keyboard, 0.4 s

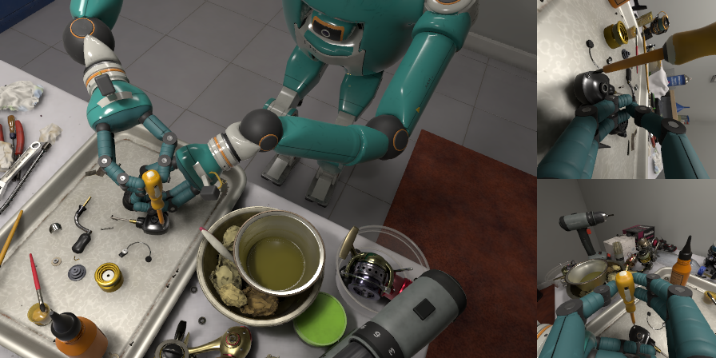R -122 475 330, 47 31 -82, -88 10 -47, 17, tips 0 -18 145, 12 15 146, -12 17 146. L -160 594 367, -84 39 -39, -47 -88 13, 0, tips 0 7 145, 12 -1 145, -12 -1 146. Camera 1375, 8 81 58, 100 -9 0

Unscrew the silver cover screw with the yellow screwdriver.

R> d2 f1 w1 e16 x15 thumb 0 -2 1 index 0 1 0 middle 0 2 1
